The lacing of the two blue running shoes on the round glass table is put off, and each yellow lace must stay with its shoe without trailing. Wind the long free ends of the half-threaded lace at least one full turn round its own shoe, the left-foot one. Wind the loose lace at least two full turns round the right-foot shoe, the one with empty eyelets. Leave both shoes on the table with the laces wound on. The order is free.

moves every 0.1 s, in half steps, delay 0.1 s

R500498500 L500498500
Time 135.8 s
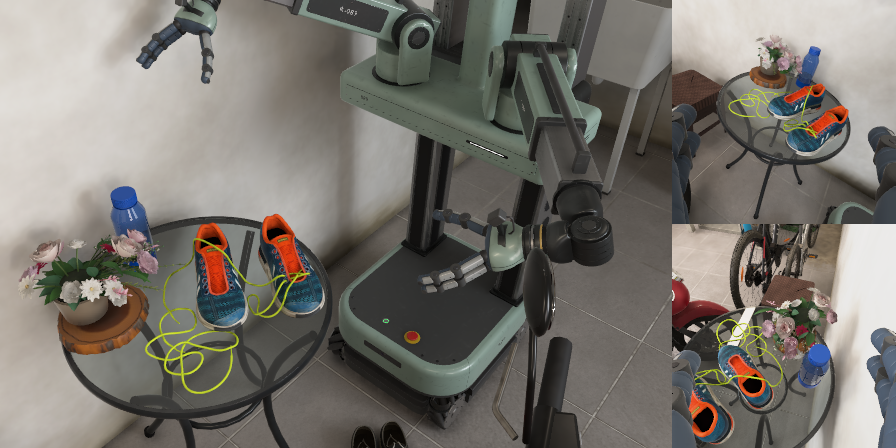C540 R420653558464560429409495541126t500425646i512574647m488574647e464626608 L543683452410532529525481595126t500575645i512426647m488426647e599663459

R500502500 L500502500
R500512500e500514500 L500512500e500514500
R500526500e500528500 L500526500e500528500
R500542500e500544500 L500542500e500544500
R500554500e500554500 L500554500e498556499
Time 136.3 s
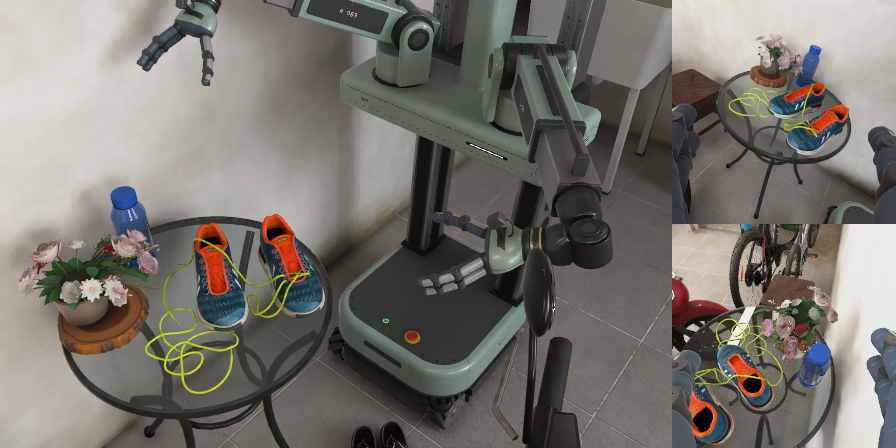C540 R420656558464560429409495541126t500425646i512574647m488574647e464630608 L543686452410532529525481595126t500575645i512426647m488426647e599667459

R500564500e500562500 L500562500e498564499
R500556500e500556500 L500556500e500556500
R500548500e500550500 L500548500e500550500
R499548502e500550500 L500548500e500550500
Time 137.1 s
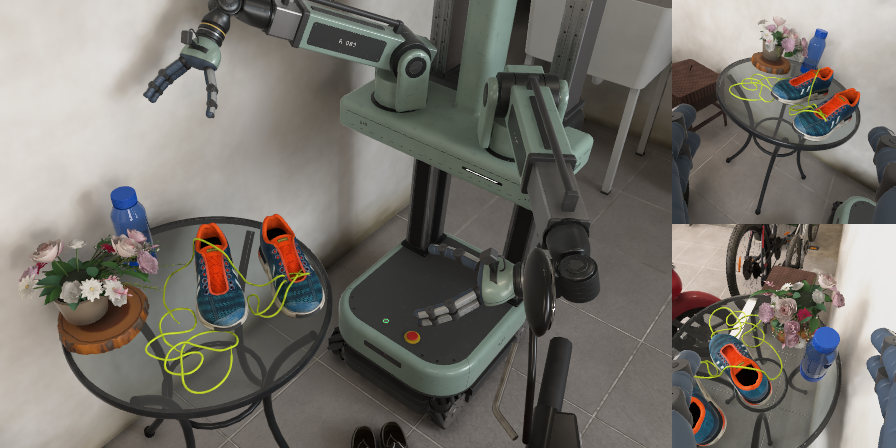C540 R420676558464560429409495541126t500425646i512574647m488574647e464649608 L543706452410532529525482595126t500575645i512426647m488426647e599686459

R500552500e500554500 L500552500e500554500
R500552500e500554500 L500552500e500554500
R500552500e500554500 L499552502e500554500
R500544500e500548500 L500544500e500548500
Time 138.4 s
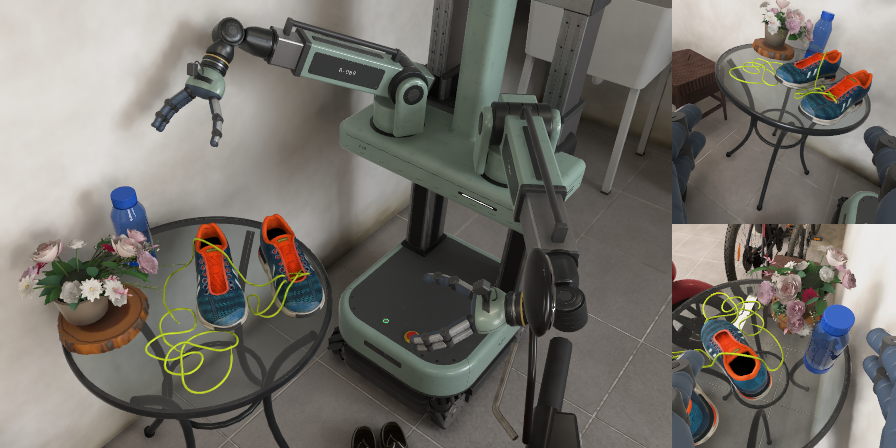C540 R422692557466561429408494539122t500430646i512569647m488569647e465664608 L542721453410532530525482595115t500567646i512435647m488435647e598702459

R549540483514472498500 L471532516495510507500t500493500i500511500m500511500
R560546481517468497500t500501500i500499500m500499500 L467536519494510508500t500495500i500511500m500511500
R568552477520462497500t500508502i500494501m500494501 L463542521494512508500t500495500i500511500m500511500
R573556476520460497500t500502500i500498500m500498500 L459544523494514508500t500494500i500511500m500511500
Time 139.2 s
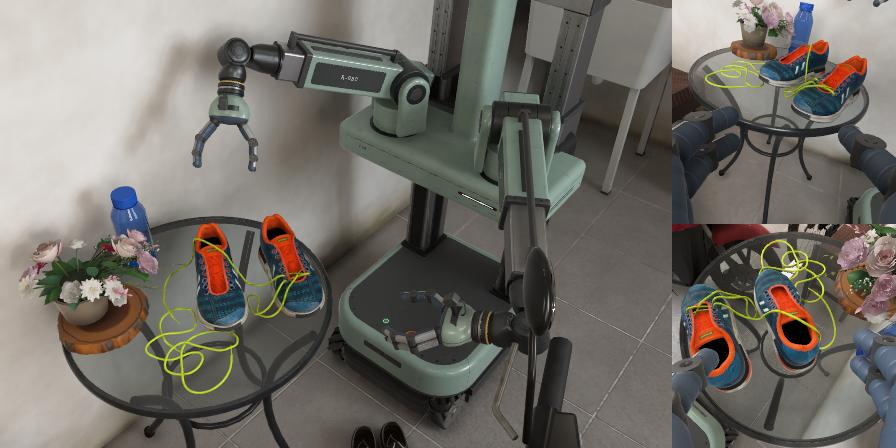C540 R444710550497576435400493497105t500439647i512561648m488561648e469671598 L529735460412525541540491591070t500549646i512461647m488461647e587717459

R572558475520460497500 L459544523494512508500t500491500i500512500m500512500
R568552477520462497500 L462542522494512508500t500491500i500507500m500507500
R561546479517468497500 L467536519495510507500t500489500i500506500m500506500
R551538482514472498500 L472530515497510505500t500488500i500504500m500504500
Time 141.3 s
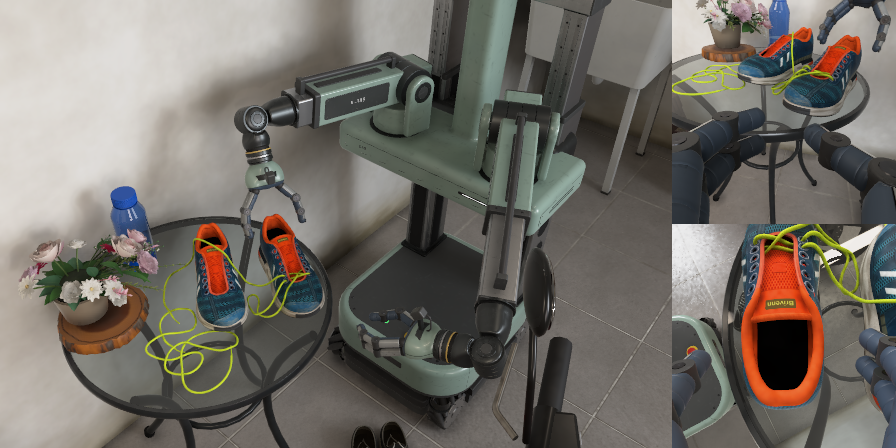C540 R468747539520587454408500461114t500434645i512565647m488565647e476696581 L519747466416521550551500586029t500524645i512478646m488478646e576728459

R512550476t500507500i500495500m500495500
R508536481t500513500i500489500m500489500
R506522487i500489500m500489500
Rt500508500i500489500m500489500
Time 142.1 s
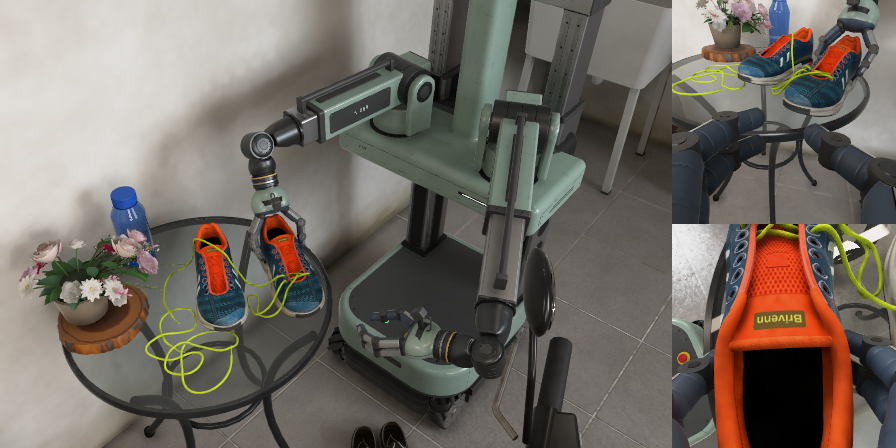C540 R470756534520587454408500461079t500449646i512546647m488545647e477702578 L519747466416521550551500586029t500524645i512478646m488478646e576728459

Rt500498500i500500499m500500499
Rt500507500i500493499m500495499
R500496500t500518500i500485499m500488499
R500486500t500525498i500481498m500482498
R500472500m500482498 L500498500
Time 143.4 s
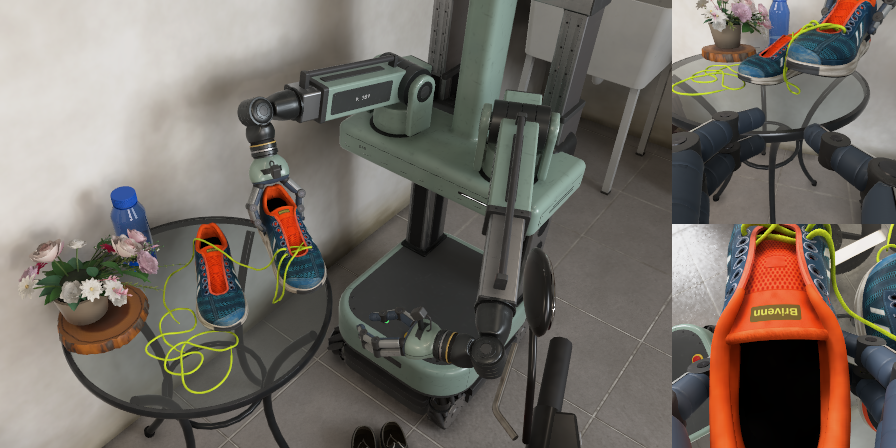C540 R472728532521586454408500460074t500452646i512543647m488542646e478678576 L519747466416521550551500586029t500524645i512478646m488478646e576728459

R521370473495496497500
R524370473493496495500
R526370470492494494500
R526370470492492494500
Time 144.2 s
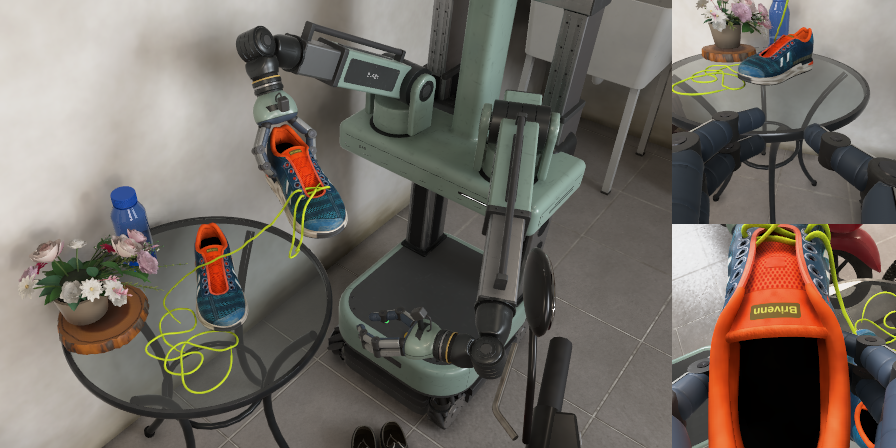C540 R480684522528581449412501453073t500452646i512543647m488542646e479644568 L519747466416521550551500586029t500524645i512478646m488478646e576728459

R525372468485488490500
R525372468485488490500
R527372468484486488500
R527374468482486490500
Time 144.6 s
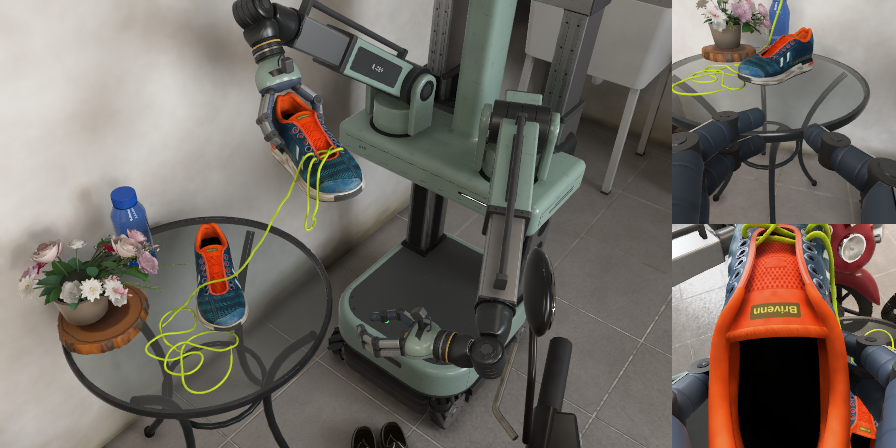C540 R485662516536575445415502447073t500452646i512543647m488542646e477628564 L519747466416521550551500586029t500524645i512478646m488478646e576728459

R527374468482486490500
R525376468482486490500
R523382470484488488500
R522388472485488490500
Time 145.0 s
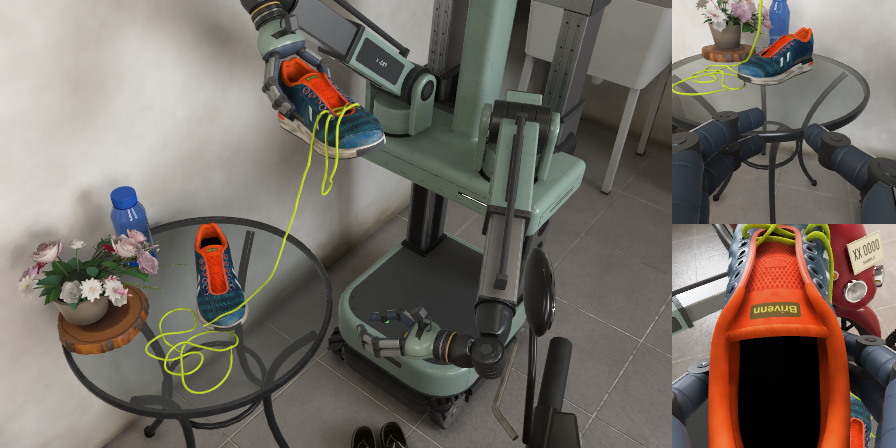C540 R490640510545567442420501440073t500452646i512543647m488542646e475613560 L519747466416521550551500586029t500524645i512478646m488478646e576728459

R519402477487490491500
R517418480489492492500
R513438485490494493500
R510454490493496495500
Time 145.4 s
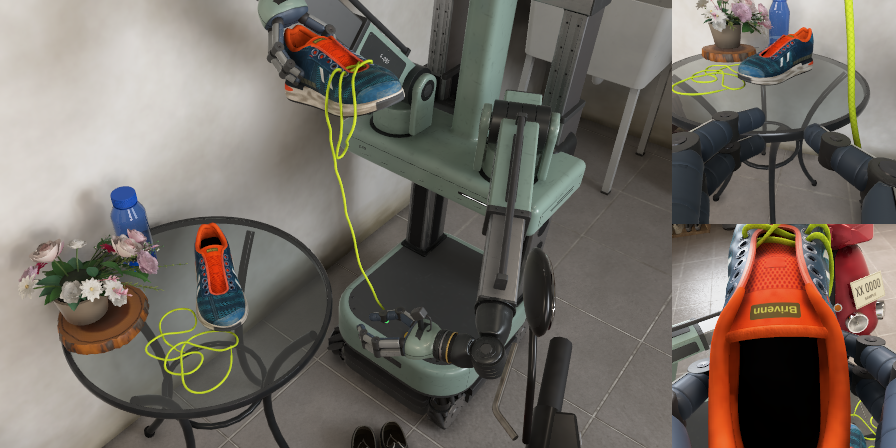C540 R493624506552561440424501435073t500452646i512543647m488542646e474603556 L519747466416521550551500586029t500524645i512478646m488478646e576728459

hold
R501486498497498498500
hold
hold
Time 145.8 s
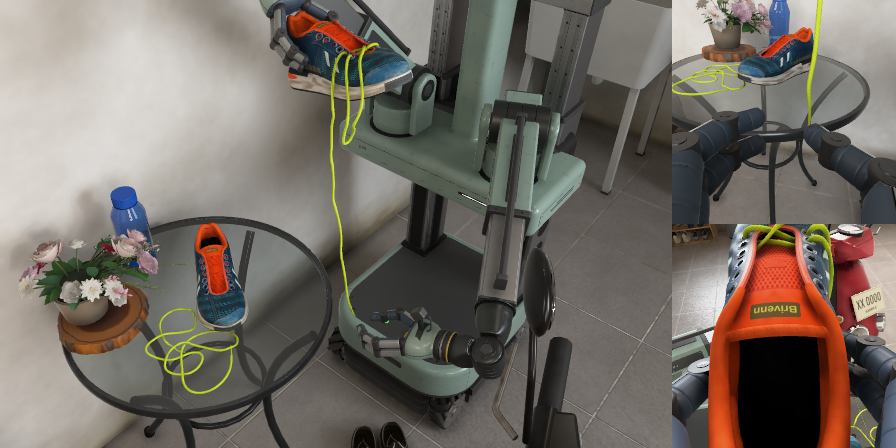C540 R494620505554559440425500434073t500452646i512543647m488542646e474600555 L519747466416521550551500586029t500524645i512478646m488478646e576728459

R499498502
hold
hold
hold
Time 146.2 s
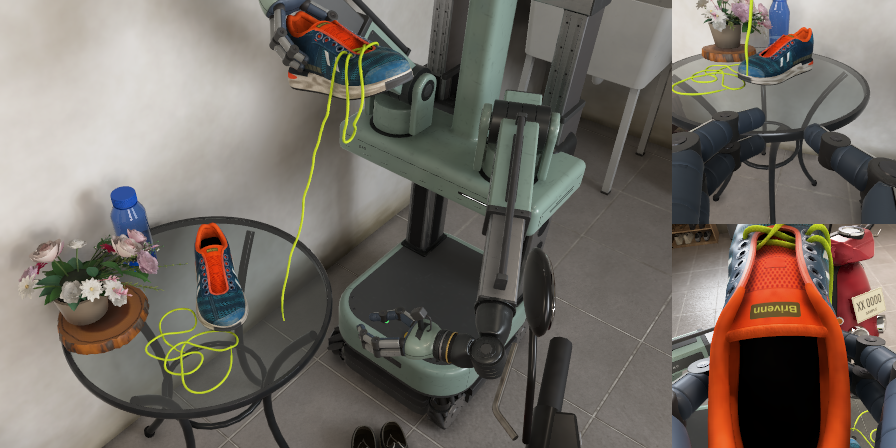C540 R494620505554559440425500434073t500452646i512543647m488542646e474601555 L519747466416521550551500586029t500524645i512478646m488478646e576728459

hold
hold
hold
hold
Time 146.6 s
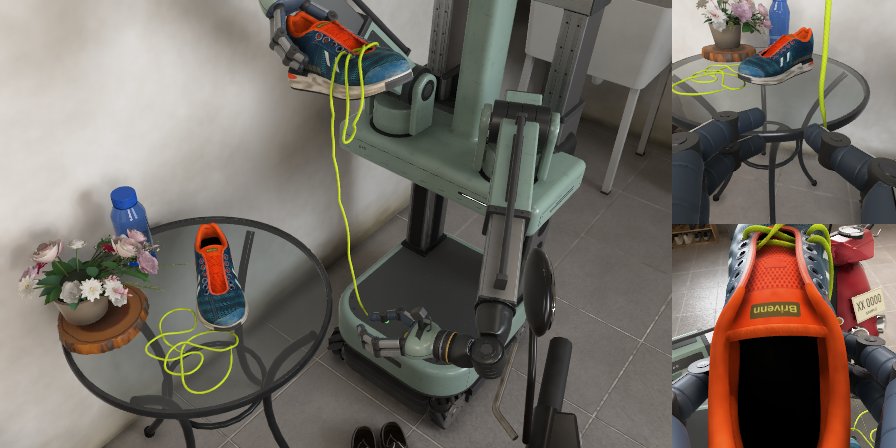C540 R494620505554559440425500434073t500452646i512543647m488542646e474601555 L519747466416521550551500586029t500524645i512478646m488478646e576728459

hold
hold
hold
hold
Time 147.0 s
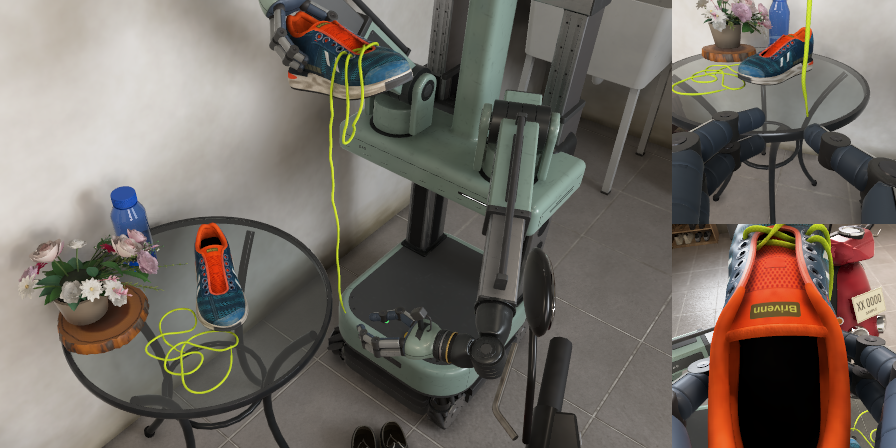C540 R494620505554559440425500434073t500452646i512543647m488542646e474601555 L519747466416521550551500586029t500524645i512478646m488478646e576728459

hold
hold
hold
hold
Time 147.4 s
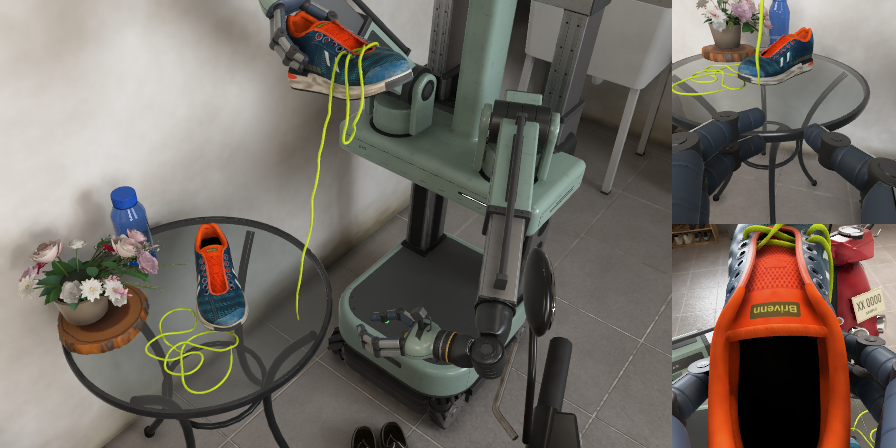C540 R494620505554559440425500434073t500452646i512543647m488542646e474601555 L519747466416521550551500586029t500524645i512478646m488478646e576728459

hold
hold
hold
hold
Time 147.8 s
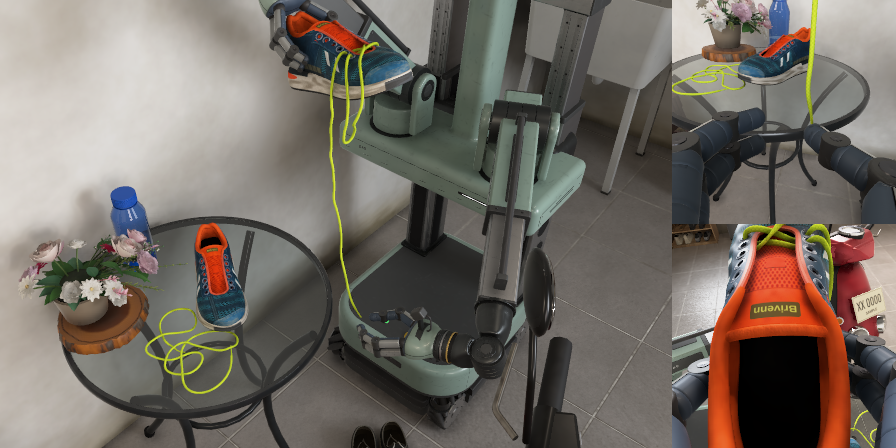C540 R494620505554559440425500434073t500452646i512543647m488542646e474601555 L519747466416521550551500586029t500524645i512478646m488478646e576728459

hold
hold
hold
hold
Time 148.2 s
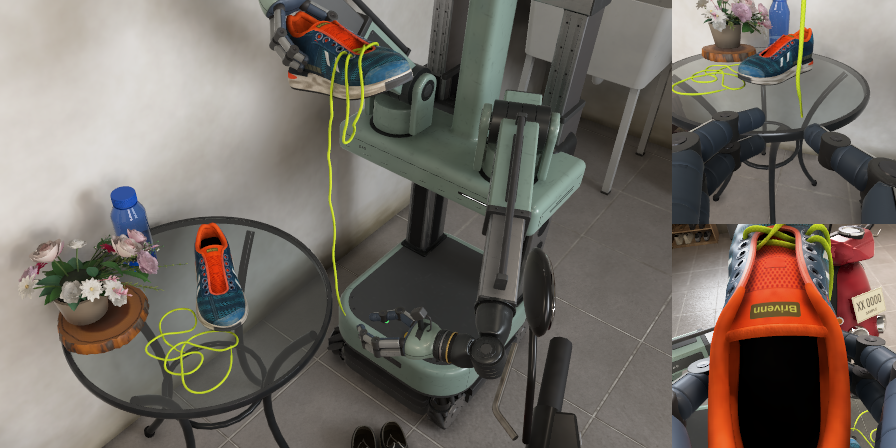C540 R494620505554559440425500434073t500452646i512543647m488542646e474601555 L519747466416521550551500586029t500524645i512478646m488478646e576728459

hold
hold
hold
hold
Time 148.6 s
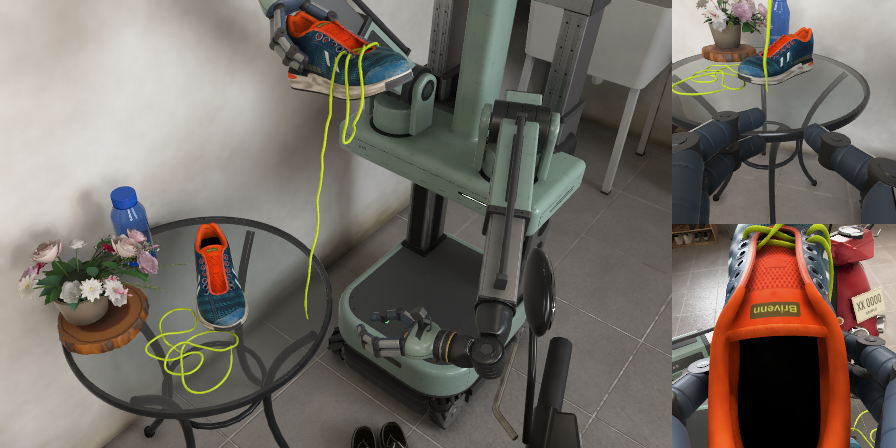C540 R494620505554559440425500434073t500452646i512543647m488542646e474601555 L519747466416521550551500586029t500524645i512478646m488478646e576728459

hold
hold
hold
hold
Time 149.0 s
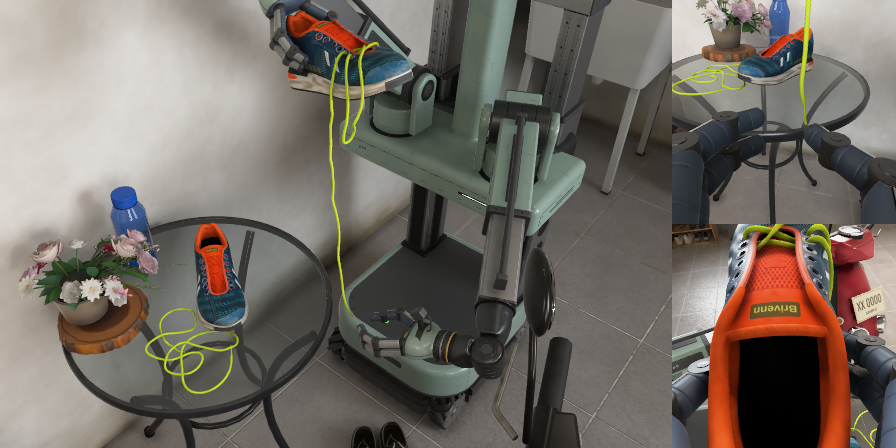C540 R494620505554559440425500434073t500452646i512543647m488542646e474601555 L519747466416521550551500586029t500524645i512478646m488478646e576728459

hold
hold
hold
hold
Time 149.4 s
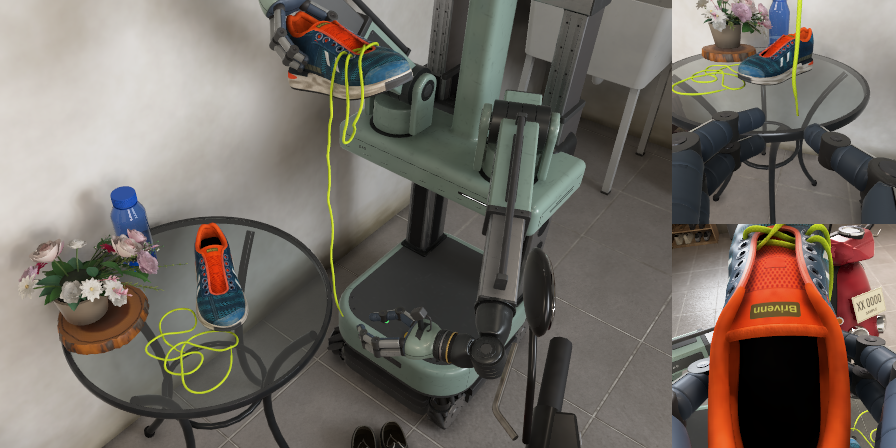C540 R494620505554559440425500434073t500452646i512543647m488542646e474601555 L519747466416521550551500586029t500524645i512478646m488478646e576728459

hold
hold
hold
hold
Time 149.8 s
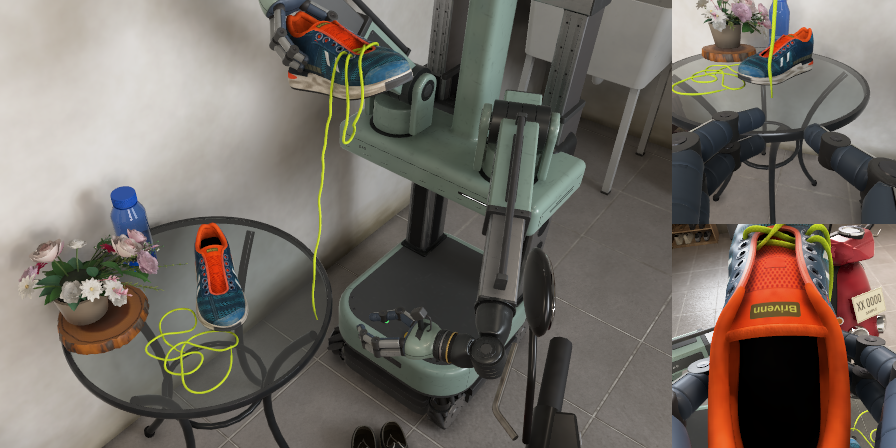C540 R494620505554559440425500434073t500452646i512543647m488542646e474601555 L519747466416521550551500586029t500524645i512478646m488478646e576728459

hold
hold
hold
hold
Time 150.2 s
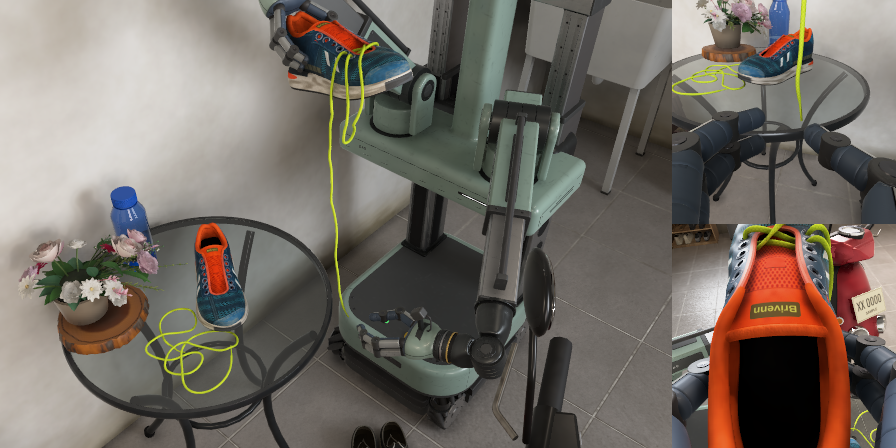C540 R494620505554559440425500434073t500452646i512543647m488542646e474601555 L519747466416521550551500586029t500524645i512478646m488478646e576728459

hold
hold
hold
hold
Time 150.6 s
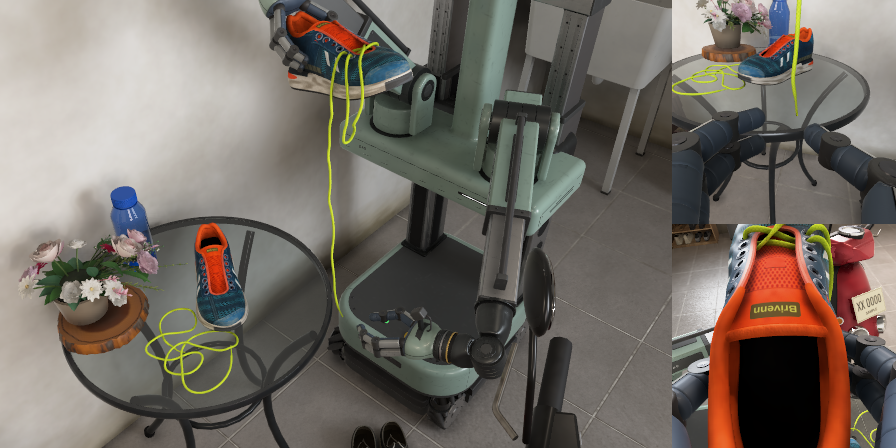C540 R494620505554559440425500434073t500452646i512543647m488542646e474601555 L519747466416521550551500586029t500524645i512478646m488478646e576728459

hold
hold
hold
L491498506t500498500i500501500m500501500
L482498512t500491497i500506498m500506498
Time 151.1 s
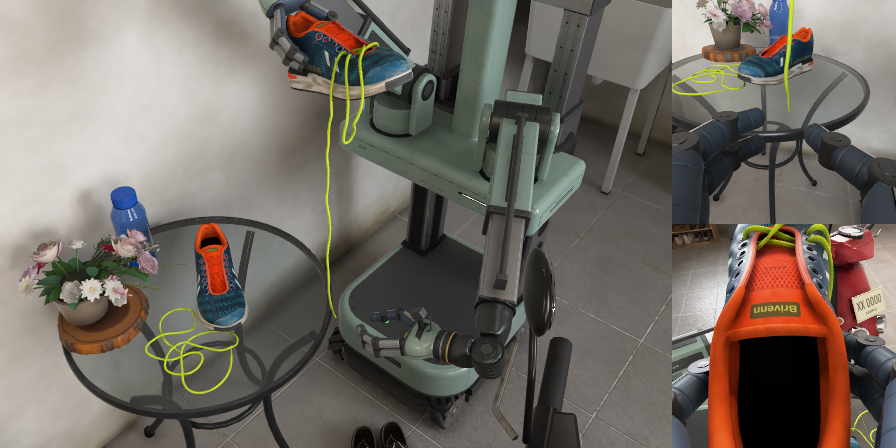C540 R494620505554559440425500434073t500452646i512543647m488542646e474601555 L519747466416521550551500586029t500524645i512478646m488478646e576728459

L467496523t500497500i500502500m500502500
L454496531t500490497i500508498m500508498
L446496535t500500501i500500501m500500501
L445498537t500492498i500507499m500507499
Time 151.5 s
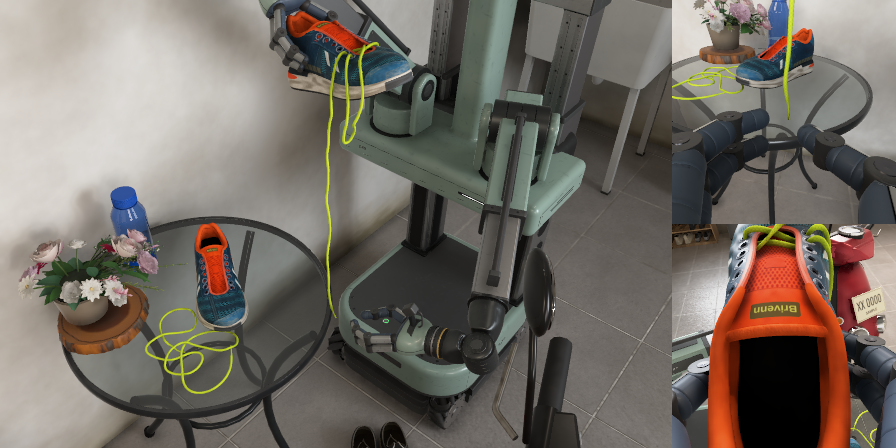C540 R494620505554559440425500434073t500452646i512543647m488542646e474601555 L513747470416521550551500586016t500516643i512483645m488483645e570728463

L454498531t500505502i500497501m500497501
L467498523
L481496513t500506502i500496501m500496501
hold
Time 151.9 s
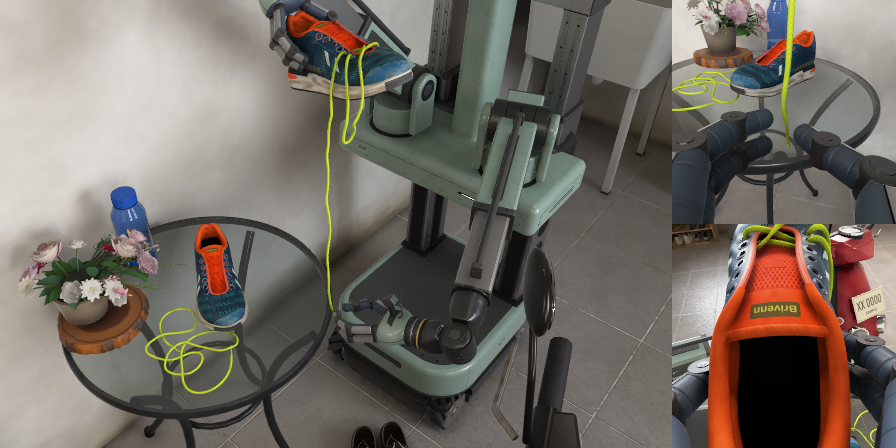C540 R494620505554559440425500434073t500452646i512543647m488542646e474601555 L505747475416521550551500586020t500519645i512482646m488482646e565728467

hold
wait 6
L495498504
L487500508
L482502512
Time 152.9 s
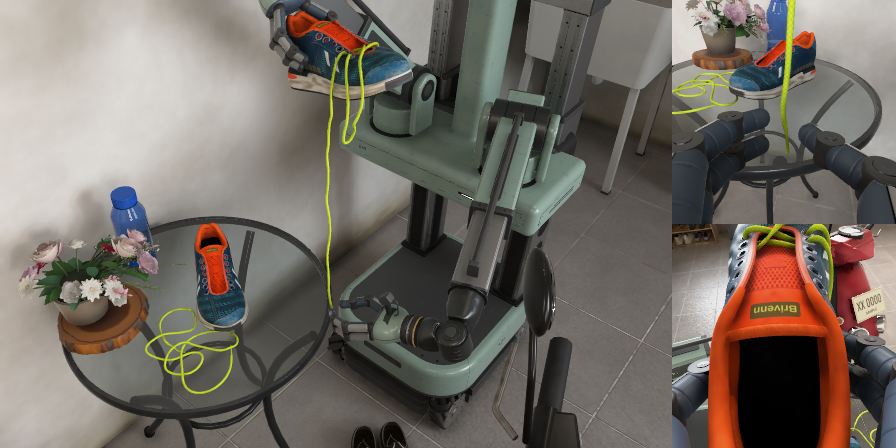C540 R494620505554559440425500434073t500452646i512543647m488542646e474601555 L504746476416521550551500586022t500520645i512481646m488481646e564727468

L482504512
L487502508
hold
hold
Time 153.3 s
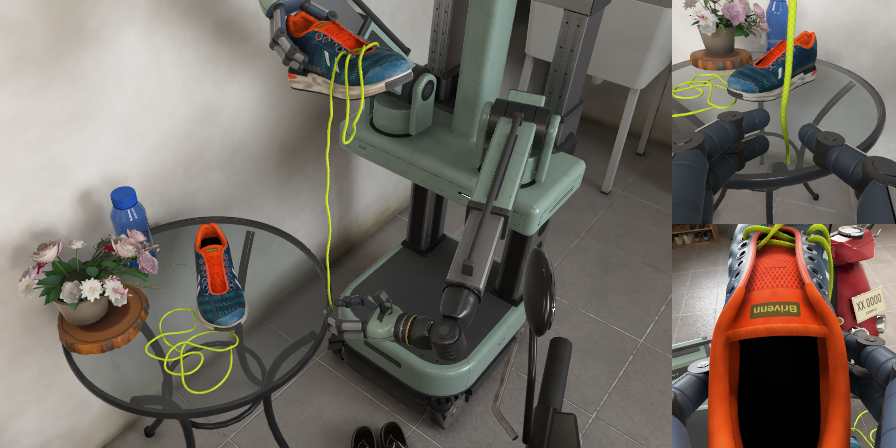C540 R494620505554559440425500434073t500452646i512543647m488542646e474601555 L501747477416521550551500586022t500520645i512481646m488481646e562728469

Lt500496500i500504500m500504500
hold
Lt500495500i500504500m500504500
Lt500495500i500504500m500504500
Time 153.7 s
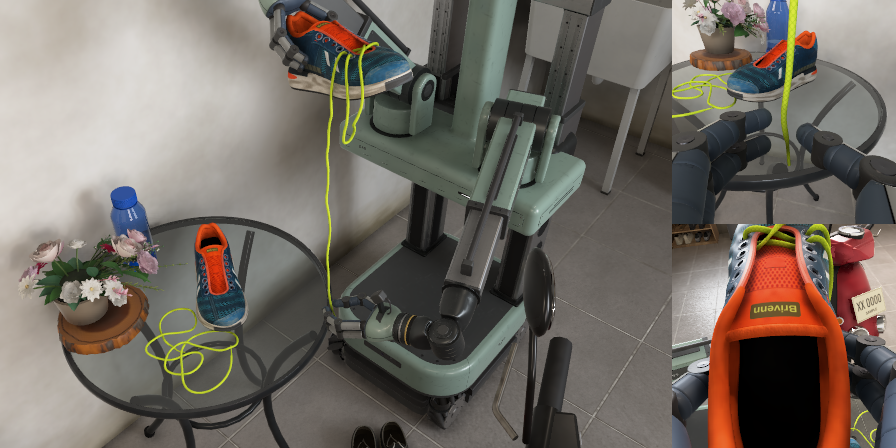C540 R494620505554559440425500434073t500452646i512543647m488542646e474601555 L501747477416521550551500586015t500517645i512484646m488484646e562728469

Lt500496500i500504500m500504500
Lt500495500i500504500m500504500
Lt500496500i500504500m500504500
Lt500496500i500504500m500504500
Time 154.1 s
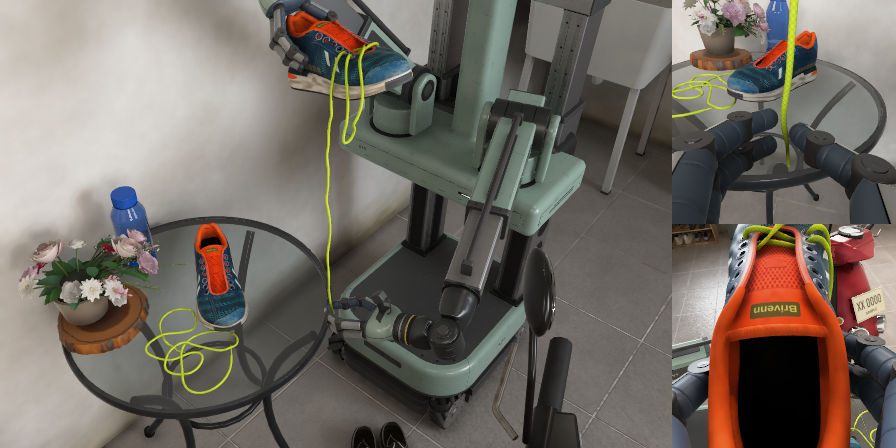C540 R494620505554559440425500434073t500452646i512543647m488542646e474601555 L501747477416521550551500586006t500511645i512488646m488488646e562728469

Lt500495500i500504500m500504500
Li500504500m500504500
Lt500495500i500505500m500504500
Lt500494500i500505500m500505500
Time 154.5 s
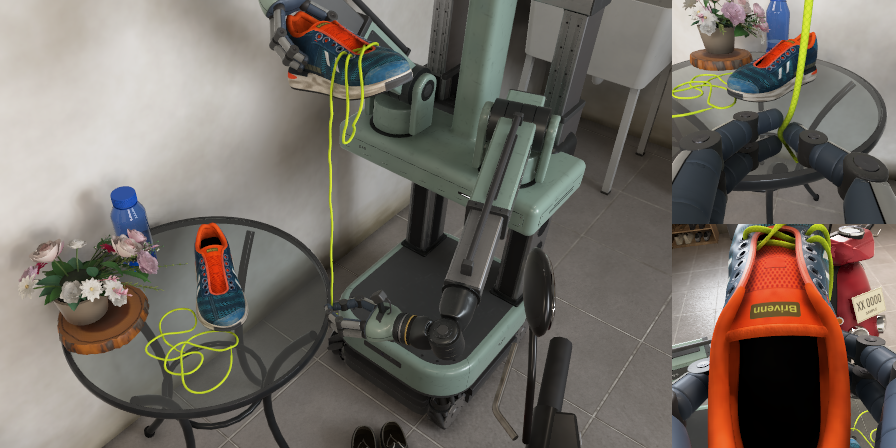C540 R494620505554559440425500434073t500452646i512543647m488542646e474601555 L501747477416521550551500586000t500508646i512491647m488491647e562728469

Li500506499m500506499
Lt500499499i500507499m500507499
Lt500495497i500504498m500504498
Lt500486493i500510495m500510495
Lt500477488i500516492m500516492
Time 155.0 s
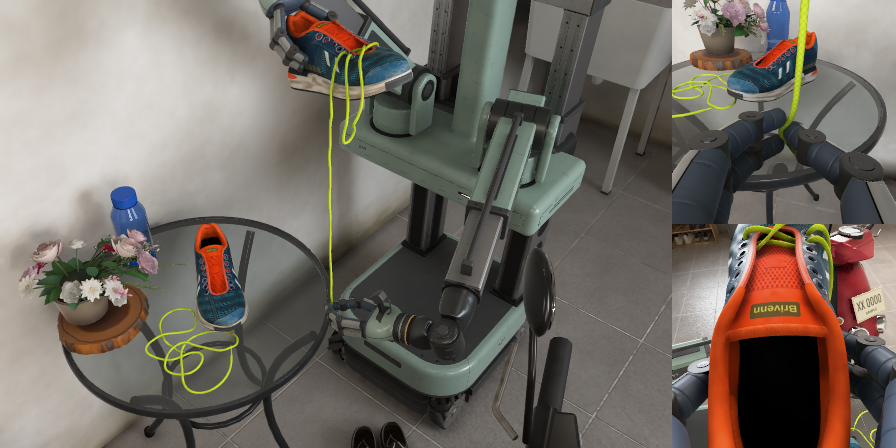C540 R494620505554559440425500434073t500452646i512543647m488542646e474601555 L501747477416521550551500586000t500508647i512494648m488493648e562728469

Lt500472484i500520489m500520489
Lt500474485m500519490
hold
Lt500478486
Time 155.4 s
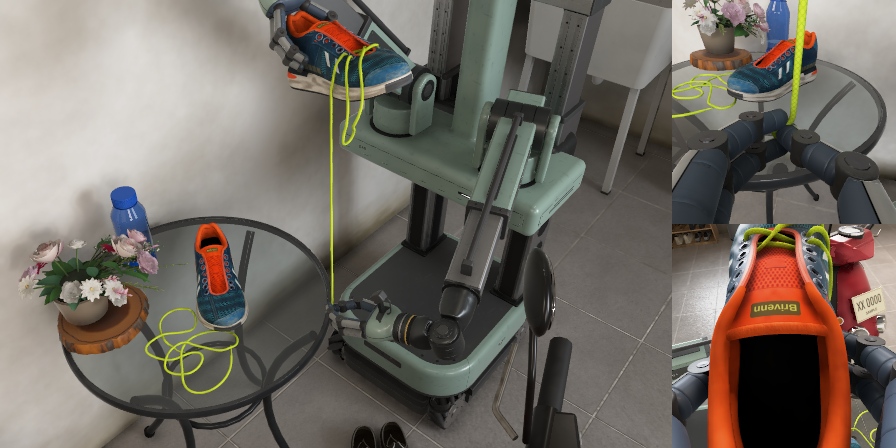C540 R494620505554559440425501434074t500452645i512543647m488542646e474601555 L501747477416521550551500586000t500502645i512495647m488498645e562728469

hold
hold
hold
hold
hold
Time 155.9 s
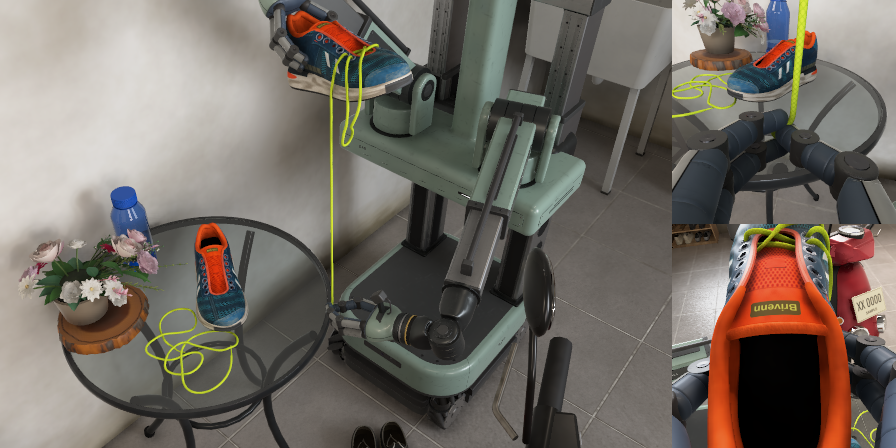C540 R494620505554559440425501434074t500452645i512543647m488542646e474601555 L501747477416521550551500586000t500502645i512495646m488498645e562728469

R503510502497498500500 L495474494497500498500
R505526503497496500500 L487446484496502495500
R508548503497494500500 L480412473494504491500i500519491
R508562503497492500500 L473390466494506491500
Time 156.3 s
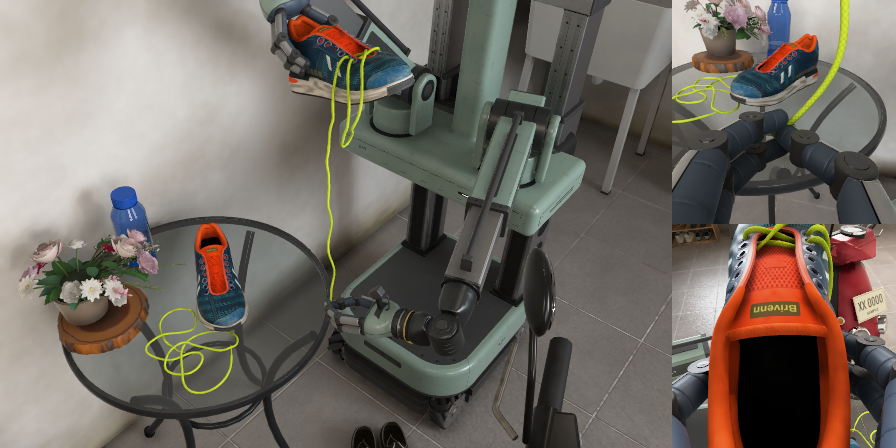C540 R495624505555559440427500432073t500452645i512543647m488542646e474605556 L499740475417524551552500585000t500502645i512495646m488498645e560720466

R508570503497490500500 L470374462494506491500
R505572503500488500500 L470368459496504492500
R503572502500488500500 L473368459
R502572501498488499500 L477368459498502499500
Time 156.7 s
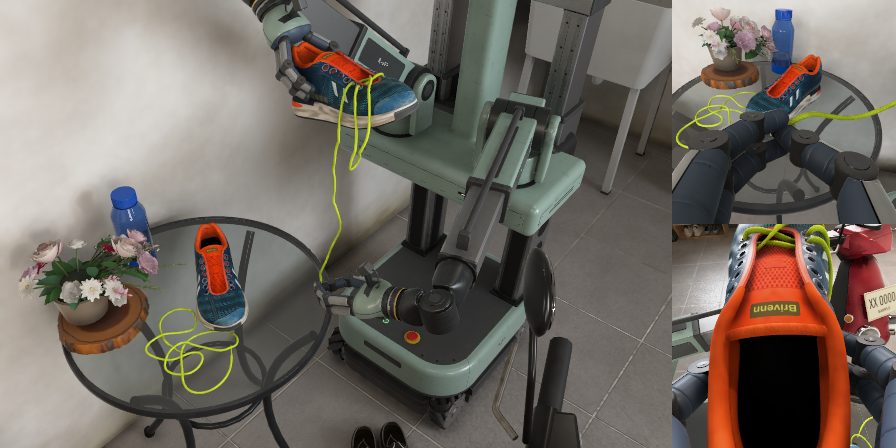C540 R496637506558558444431499428073t500452645i512543647m488542646e474616555 L494718468420530552555500584000t500502645i512495647m488498645e554699459

R501574498498490499500 L482366463
R497574498498490499500 L485364465500500503500
R493574495498490499500 L491364471504496505500
R491574496498488496500 L496364478
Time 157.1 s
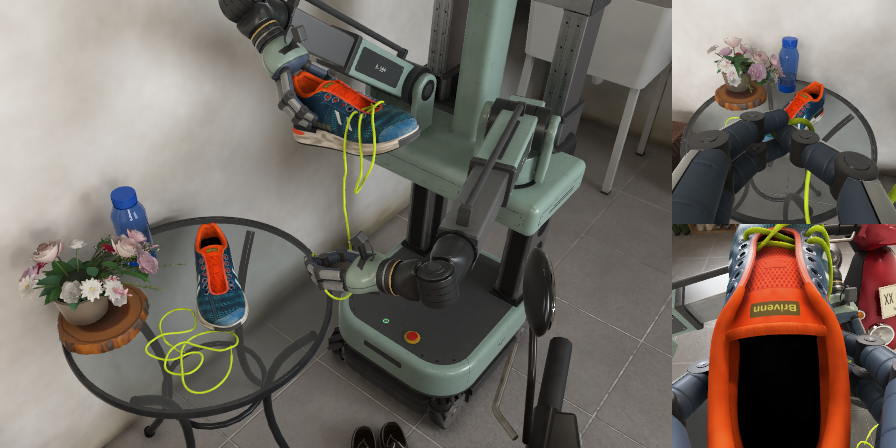C540 R496650505562558447436499423073t500452645i512543647m488542646e472628553 L491695461420530552555500584000t500502645i512495647m488498645e551680452

R489572495498488496500 L503362485505496506500
R487572494500488497500 L509362494503496507500
R490566490498490499500 L519364504502496504500
R494562488500492500500 L528364512500496503500
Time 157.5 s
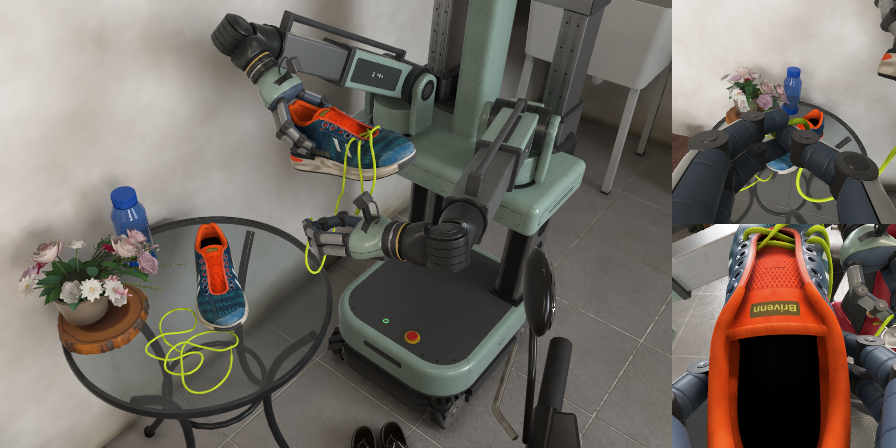C540 R494663504567556451442499419073t500452645i512543647m488542646e469640550 L493672460418526551553500585000t500502645i512495647m488498645e553662451

R497554483500494500500 L537368524498496499500
R501548478500494503500 L546374535498498496500
R499540470 L553384550497500493500
R499532463 L561396563496500492500
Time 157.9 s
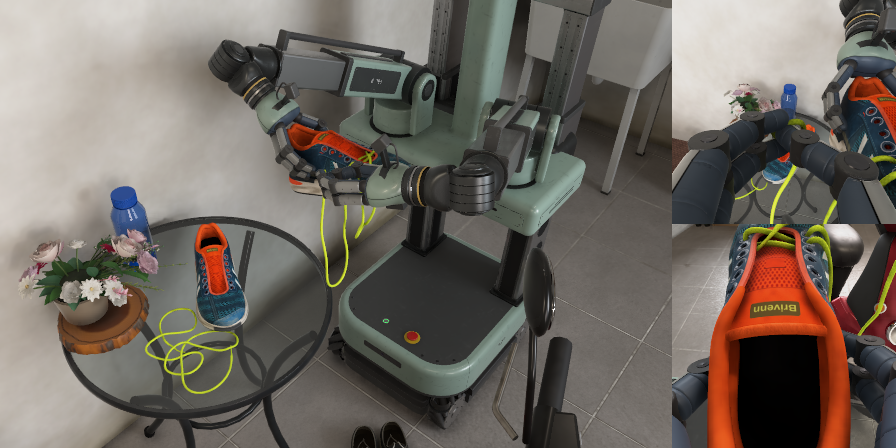C540 R494673500568557454445499417073t500452645i512543647m488542646e468647545 L500650465418529549551500586000t500502645i512495647m488498645e559642456

R493520454502500501500 L567418579496498492500
R488510448502502501500 L573444591496498492500
R479498446502504501500 L575482599496498492500
R474490450 L572516602
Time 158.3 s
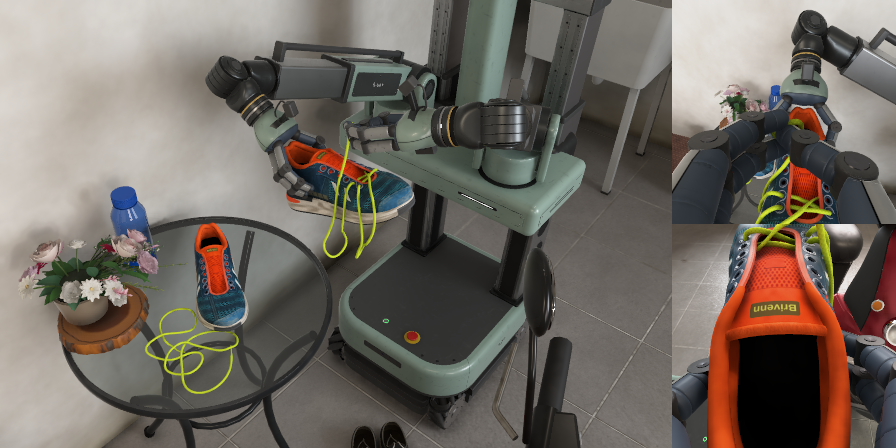C540 R492676491567559454444499417073t500452645i512543647m488542646e466649537 L512639479419534547550500587000t500502645i512495647m488498645e569631471

R469482457500504500500i500478495m500479498 L564552596496500495500
R469478464499504502500 L557578586496500495500
R472472473499504502500 L547600572
R477468484500504500500 L538614561498500496500
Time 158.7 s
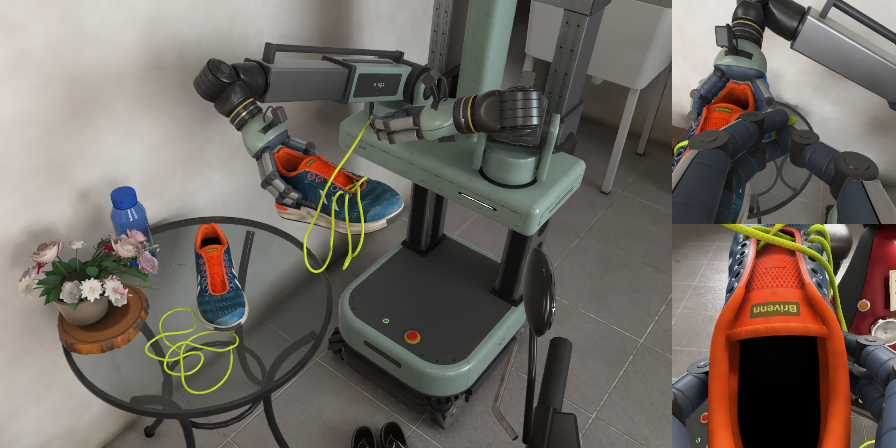C540 R487673484565559453443499418074t500452645i512543647m488542646e462646531 L522651495419537545549500587000t500502645i512495647m488498645e579641487

R485464494498506499500 L529622545498502496500
R490462500 L523628533498504496500
R497460505498504499500 L517632522499506494500
R503460507500504500500 L514634515499506494500
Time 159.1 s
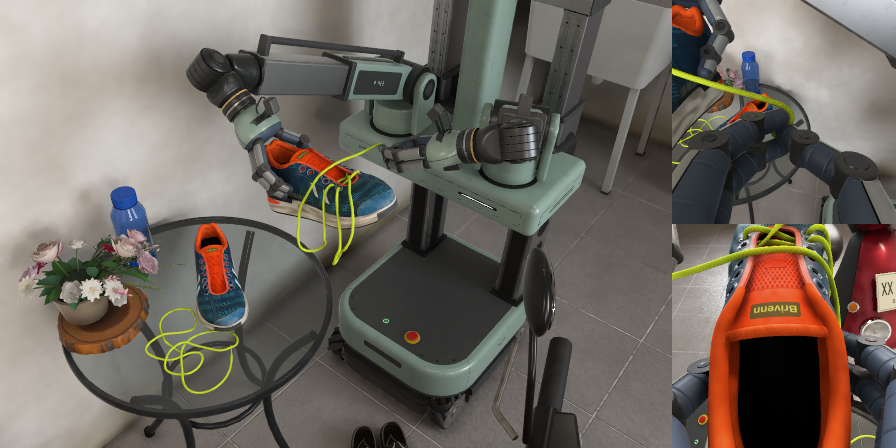C540 R485667483564559451440499420074t500452645i512543647m488542646e460640531 L527673501420539546550500586000t500502645i512495647m488498645e582660495

R506460509500504500500 L510634507496506495500
R509460509498504499500 L510634502496506495500
R510460510498504499500 L508636499496506495500
R510460510 L508636496498506496500
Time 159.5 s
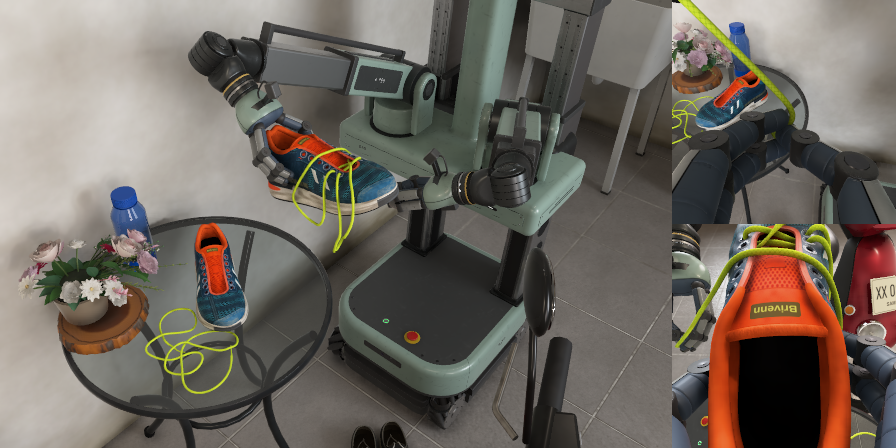C540 R486660485563559450438499421074t500452645i512543647m488542646e462635533 L529697502423541549554500584000t500502645i512495647m488498645e583678496

R510460510 L505636493498506496500
R510460510500502497500 L502636490
R511460512 L499634484
R513460519 L496630475497500498500
